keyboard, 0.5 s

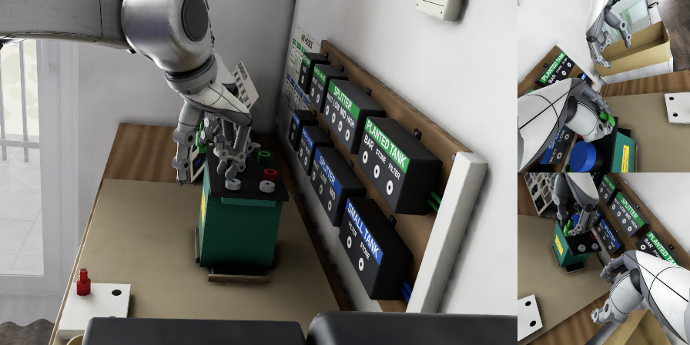R -33 307 674, -6 100 -6, 73 9 67, 66, tips 12 10 134, 26 91 135, 7 92 135, -11 43 71. L -54 322 866, 0 100 0, -68 0 74, 15, tips 16 -35 134, 26 -66 135, 6 -66 135, -11 -46 60. Base. Camera 623, 6 40 91, 99 -14 0

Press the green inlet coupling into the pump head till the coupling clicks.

L> d89 r47 w100 x14
